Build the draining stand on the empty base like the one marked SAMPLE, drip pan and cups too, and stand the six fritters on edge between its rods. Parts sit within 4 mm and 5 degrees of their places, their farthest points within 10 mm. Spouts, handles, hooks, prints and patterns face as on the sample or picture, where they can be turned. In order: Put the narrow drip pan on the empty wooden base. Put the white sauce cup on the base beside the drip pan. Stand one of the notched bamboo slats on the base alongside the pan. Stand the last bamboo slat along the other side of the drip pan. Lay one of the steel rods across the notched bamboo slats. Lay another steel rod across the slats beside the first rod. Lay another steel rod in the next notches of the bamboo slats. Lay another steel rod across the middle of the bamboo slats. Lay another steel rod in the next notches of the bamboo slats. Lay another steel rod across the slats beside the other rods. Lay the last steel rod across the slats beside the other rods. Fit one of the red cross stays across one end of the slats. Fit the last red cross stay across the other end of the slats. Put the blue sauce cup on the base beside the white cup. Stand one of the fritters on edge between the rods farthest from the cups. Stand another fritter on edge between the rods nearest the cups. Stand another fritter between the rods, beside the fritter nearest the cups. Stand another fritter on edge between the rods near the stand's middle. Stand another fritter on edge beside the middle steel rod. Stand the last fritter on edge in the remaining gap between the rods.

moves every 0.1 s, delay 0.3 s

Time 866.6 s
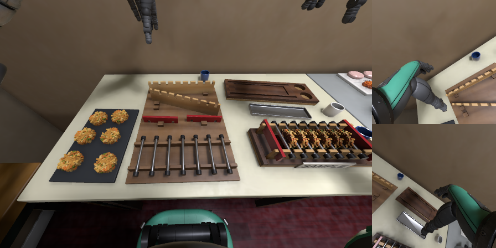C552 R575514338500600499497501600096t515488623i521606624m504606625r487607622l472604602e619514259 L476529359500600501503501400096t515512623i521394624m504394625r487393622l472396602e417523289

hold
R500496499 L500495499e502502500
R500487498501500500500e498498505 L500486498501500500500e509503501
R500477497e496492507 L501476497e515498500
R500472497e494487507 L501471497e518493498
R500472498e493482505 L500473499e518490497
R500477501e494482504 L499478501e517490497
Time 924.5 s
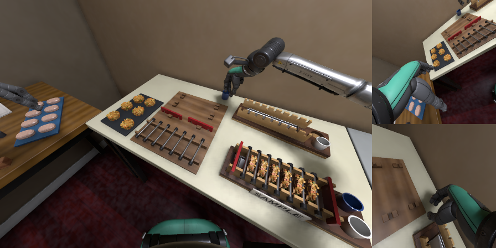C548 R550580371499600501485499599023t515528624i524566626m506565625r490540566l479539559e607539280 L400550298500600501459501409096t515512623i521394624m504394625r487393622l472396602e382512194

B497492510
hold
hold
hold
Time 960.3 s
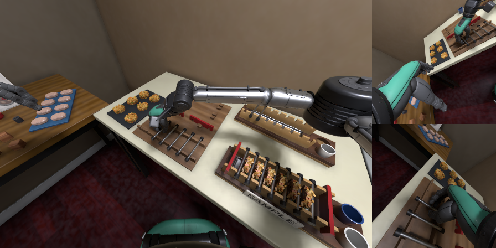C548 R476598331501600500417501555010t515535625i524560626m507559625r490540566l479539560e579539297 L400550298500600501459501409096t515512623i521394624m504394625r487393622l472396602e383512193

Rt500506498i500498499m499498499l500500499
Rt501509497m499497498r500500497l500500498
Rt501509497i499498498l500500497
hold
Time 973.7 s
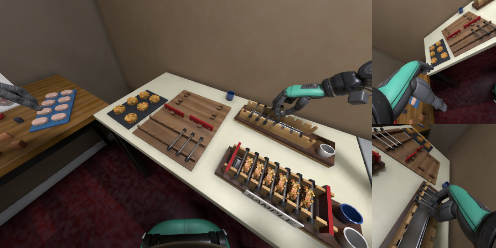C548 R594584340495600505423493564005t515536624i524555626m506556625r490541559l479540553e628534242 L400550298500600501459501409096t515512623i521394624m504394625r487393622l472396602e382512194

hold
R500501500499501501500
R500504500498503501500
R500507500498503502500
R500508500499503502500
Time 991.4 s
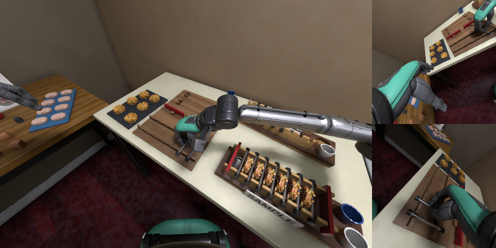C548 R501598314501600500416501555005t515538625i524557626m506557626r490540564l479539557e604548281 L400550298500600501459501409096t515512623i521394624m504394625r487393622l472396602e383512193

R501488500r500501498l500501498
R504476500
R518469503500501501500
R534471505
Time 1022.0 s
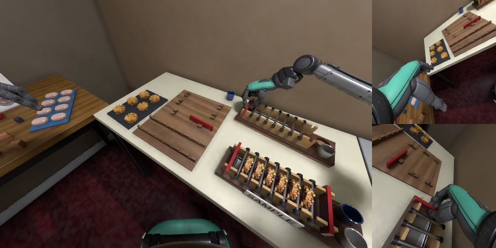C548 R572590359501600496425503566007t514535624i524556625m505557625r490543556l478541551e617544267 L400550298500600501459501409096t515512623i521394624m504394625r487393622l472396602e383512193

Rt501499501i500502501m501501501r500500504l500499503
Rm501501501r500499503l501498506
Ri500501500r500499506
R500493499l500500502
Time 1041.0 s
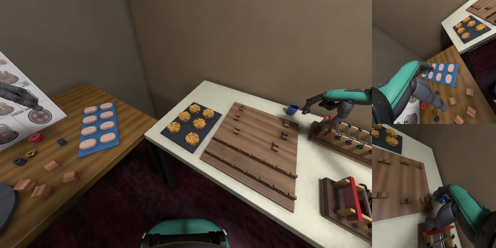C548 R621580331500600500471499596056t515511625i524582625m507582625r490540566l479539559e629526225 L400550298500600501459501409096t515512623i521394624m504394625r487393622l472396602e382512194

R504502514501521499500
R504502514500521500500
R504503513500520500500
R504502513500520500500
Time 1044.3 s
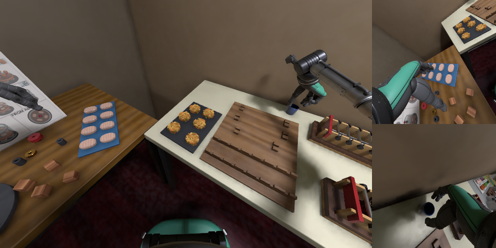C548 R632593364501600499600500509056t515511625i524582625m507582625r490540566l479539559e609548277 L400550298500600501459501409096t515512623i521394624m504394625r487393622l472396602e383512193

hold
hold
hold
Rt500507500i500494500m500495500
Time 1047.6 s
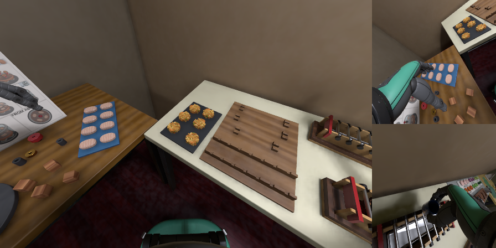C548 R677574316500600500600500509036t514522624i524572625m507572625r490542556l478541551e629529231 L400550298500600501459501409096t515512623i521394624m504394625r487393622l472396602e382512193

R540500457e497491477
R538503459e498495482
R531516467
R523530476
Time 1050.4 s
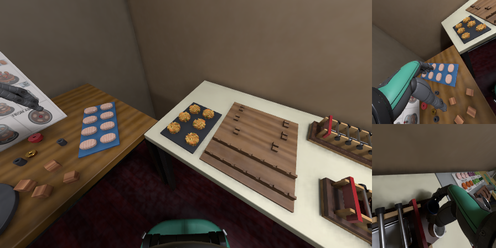C547 R702594288500600500600500509036t515522625i524573625m507572625r490543556l478541551e628524219 L400550298500600501459501409096t515512623i521394624m504394625r487393622l472396602e382512194

Rt500504499i499497499m500499500
Rt499500500i500499500m500499500
Rt500499500i500501500m500501500
Rt500499500i500502500m500502500
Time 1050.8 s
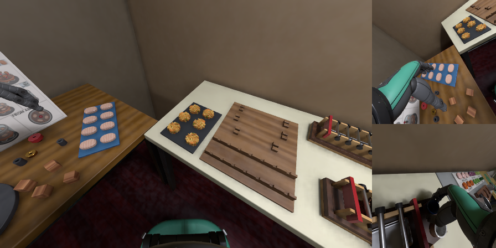C547 R702595288500600500600500509036t515522625i524573625m507572625r490543556l478541551e628524219 L400550298500600501459501409096t515512623i521394624m504394625r487393622l472396602e382512194

Rt501498500i500503500m500503500
Rt501497500i500503500m500503500
Rt500493500i500506500m500507500r500499504l500500502
Ri500504500m500505500r500499503l500499503
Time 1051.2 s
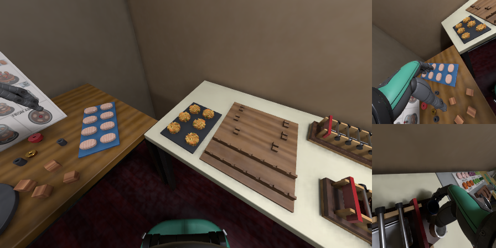C547 R702595288500600500600500509039t515520625i524574625m507573625r490543556l478541551e628524219 L400550298500600501459501409096t515512623i521394624m504394625r487393622l472396602e382512194

Rr500498507l501498506
Rr500499504
Rl500500503
Rr500500502l500500502
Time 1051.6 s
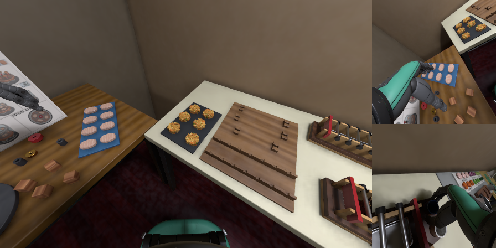C547 R702595288500600500600500509051t515514625i524580625m507580625r490542559l478541553e628524219 L400551298500600501459501409096t515512623i521394624m504394625r487393622l472396602e382512194

Rr500500502
Rr500500502l501499502
Rr500500502
R500498500
R500489500l500500501
R500480500r500500501
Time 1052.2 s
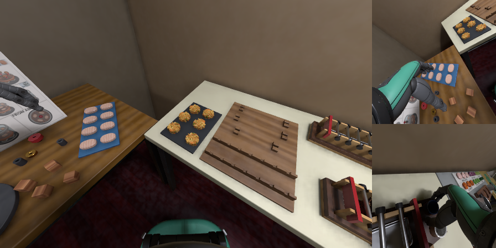C547 R702595288500600500600500509052t515513625i524580625m507580625r490541564l479539559e628524219 L400551298500600501459501409096t515512623i521394624m504394625r487393622l472396602e382512194

R500475499
R499477499
R500485500
hold
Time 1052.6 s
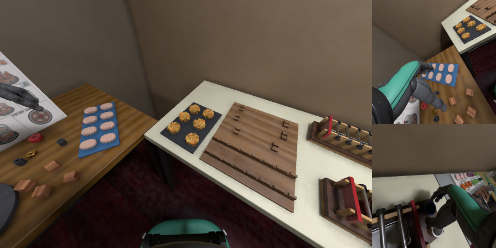C548 R702590288500600500600500509052t515513625i524580625m507580625r490541566l478539560e628523218 L400550298500600501459501409096t515512623i521394624m504394625r487393622l472396602e382512194

hold
R500500500
hold
Ri499502500
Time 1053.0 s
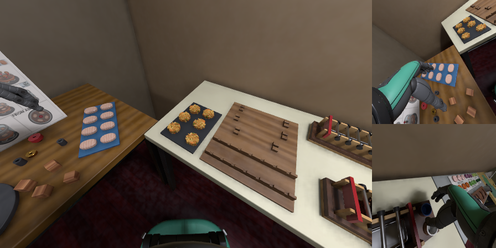C547 R702585288500600500600500509052t515513625i524580625m507580625r490541566l478539560e628522217 L400551298500600501459501409096t515512623i521394624m504394625r487393622l472396602e382512194

Rt500494501i498508502m499490497
Rt500485501i495517501m498472479
Rt500479499i494520499m499466460
Rt501481498i494517497m501476456
Rt500488497i496509497m501491474
Rm501497491
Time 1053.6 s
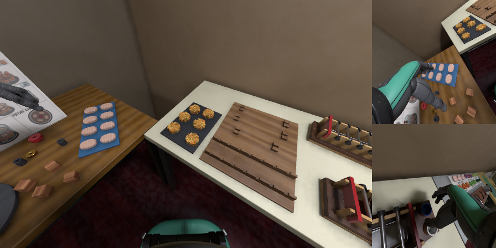C547 R702585288500600500600500509057t515507626i522589627m505567619r490541566l478539560e628522217 L400551298500600501459501409096t515512623i521394624m504394625r487393622l472396602e382512194

Rt500499500m500500496
hold
R499498501t500506502i500497501m500501497
R495490502500499500500t500511501i500491500
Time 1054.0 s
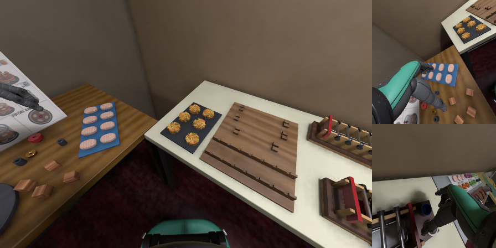C547 R702585288500600500600500509070t515488623i515602625m506543578r490541566l478539560e628522217 L400551298500600501459501409096t515512623i521394624m504394625r487393622l472396602e382512194

R488483505501497500500t500515501i500489500
R471485511503493501500t500511500i500490499
R456493518505490501500t500504500i500497500
R447498521505488501500t500504500i500497500e494495480
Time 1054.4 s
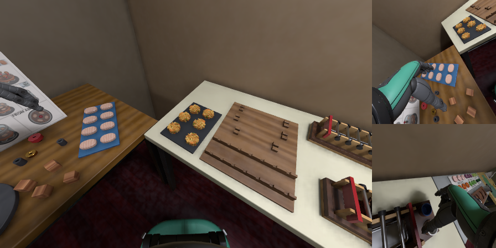C548 R701582289500600500600500510059t515496625i515595626m506544575r490541566l478539560e627521216 L400550298500600501459501409096t515512623i521394624m504394625r487393622l472396602e382512194

R446500521505488502500t500505500i500494500m500500499r500500499l501500499
R446500522505488502500t500502500i500498500r500499500l501500500
R446500522505487502500t500502500i500497500
R446500522505487503500t500499500i500502500r500500501
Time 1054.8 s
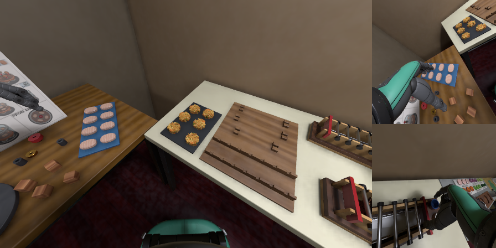C547 R687580295499600505598500521048t515503625i515589625m506544575r490541566l478539560e626519210 L400550298500600501459501409096t515512623i521394624m504394625r487393622l472396602e382512194

R446500522505487503500m500500501
R447500522505487503500
R447500522505487503500
R447500522505488504500
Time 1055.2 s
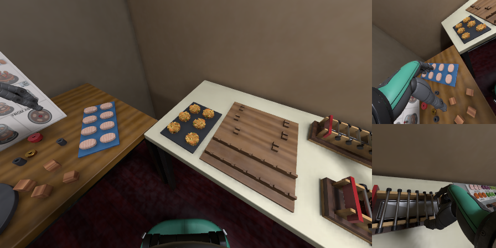C548 R665579304496599511593500537043t515507625i515585625m506544574r490540566l479539560e624518206 L400550298500600501459501409096t515512623i521394624m504394625r487393622l472396602e382512194

R447500523505488504500e504508507
R447501522504488503500
R447501522504487503500
R447502522504487504500
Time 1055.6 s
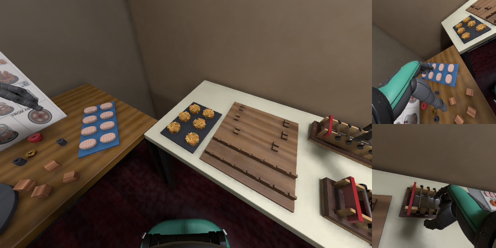C548 R643579313489598517585500553045t515506625i515587625m506544575r490540566l479539560e625518206 L400550298500600501459501409096t515512623i521394624m504394625r487393622l472396602e382512194

R447503523504487504500
R447504523504488504500
R447504522504488504500
R447504522504488505500
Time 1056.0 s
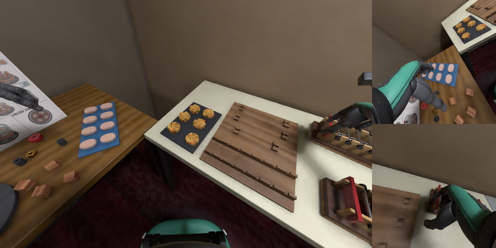C548 R619580323481596520573500568045t515506625i515587625m506544575r490540566l479539560e627522214 L400550298500600501459501409096t515512623i521394624m504394625r487393622l472396602e382512194

R447505522503487505500
R448505523503487505500
R448505523503488505500
R448505523503488505500
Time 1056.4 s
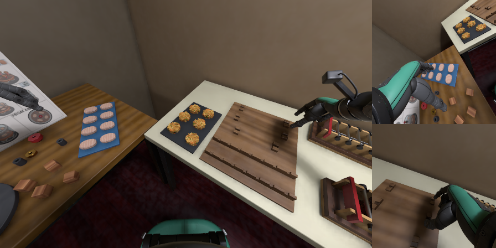C548 R600582331473594521562500578045t515506625i515587625m506544575r490540566l479539560e629526222 L400550298500600501459501409096t515512623i521394624m504394625r487393622l472396602e382512194

R447505523503488505500
R448505523503487505500
R447506523503488505500
R448506523502488505500e487519539
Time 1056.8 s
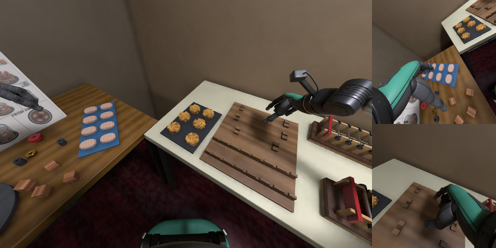C548 R579584340464591519548501588045t515506625i515587625m506544575r490540566l479539560e629533236 L400550298500600501459501409096t515512623i521394624m504394625r487393622l472396602e382512194

R447506523502488505500e484516540
R448505523502488505500
R447505523502488505500
R448505523501488505500
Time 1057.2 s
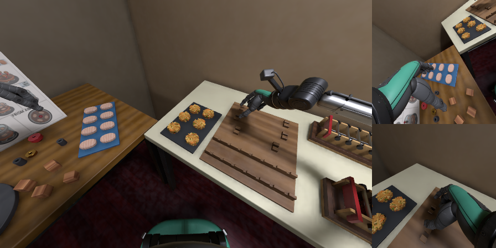C548 R555586350453587514530501595045t515506625i515587625m506544575r490540566l479539560e623543255 L400550298500600501459501409096t515512623i521394624m504394625r487393622l472396602e382512194

R448505523501488505500
R448505523501488505500
R452506522501489505500
R464509516501492504500e475507523
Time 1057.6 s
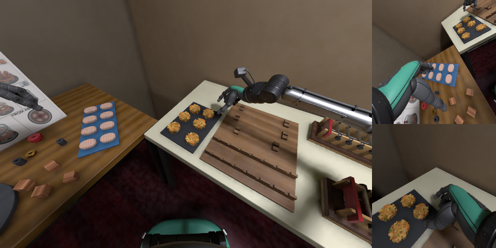C548 R536588358447584507515501599045t515506625i515587625m506544575r490540566l479539560e616548267 L400550298500600501459501409096t515512623i521394624m504394625r487393622l472396602e382512193

R479511510501495503500
R492507504
R498503501
R500500500500500500500
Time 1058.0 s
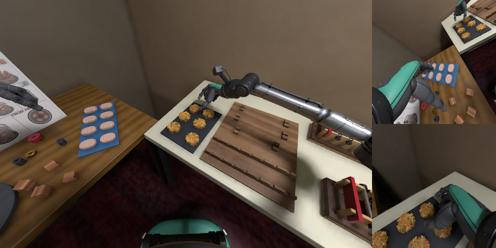C548 R517591366441581499500501600045t515506625i515587625m506544575r490540566l479539560e604553279 L400550298500600501459501409096t515512623i521394624m504394625r487393622l472396602e383512193

hold
hold
R501501499500503500500
R501502498500506500500
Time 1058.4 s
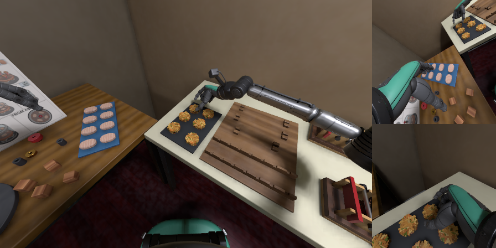C548 R514593367440580498498500600045t515506625i515587625m506544575r490540566l479539560e602553281 L400550298500600501459501409096t515512623i521394624m504394625r487393622l472396602e382512194

R501504497500510500500
R501505497501512499500
R500508498501511499500
R500510498501509500500
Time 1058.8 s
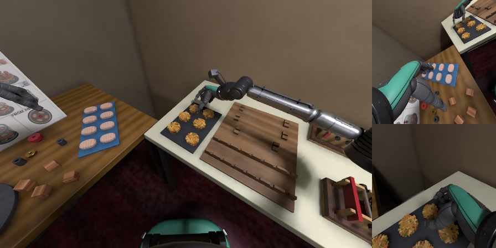C548 R515594367440580501503501600045t515506625i515587625m506544575r490540566l479539560e603554280 L400550298500600501459501409096t515512623i521394624m504394625r487393622l472396602e382512194

R500513499500505500500
R500514499
R500510500
hold
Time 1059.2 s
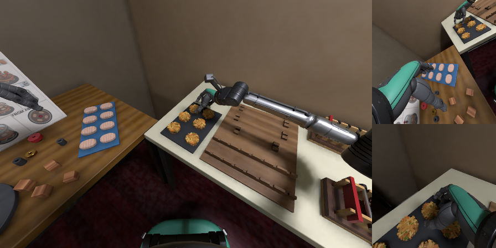C548 R515597366441580511517499599045t515506625i515587625m506544575r490540566l479539560e603557279 L400550298500600501459501409096t515512623i521394624m504394625r487393622l472396602e383512194

hold
hold
Rt500504500i500494500
Rt500510500i500488500
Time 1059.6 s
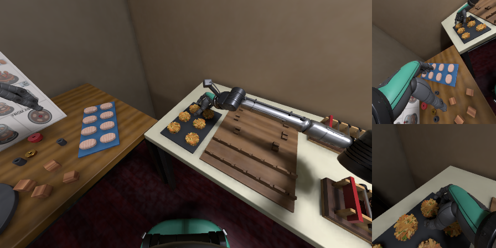C548 R515600366442580511518500598045t515506625i515587625m506544575r490540566l479539560e602558279 L400550298500600501459501409096t515512623i521394624m504394625r487393622l472396602e383512194

Rt500510500i500488500
Rt500510500i500494500
Rt500501500i500498500m500500499r500500499
Rt500503499i500495499m500500497r500500497l500500498
Rl500500497
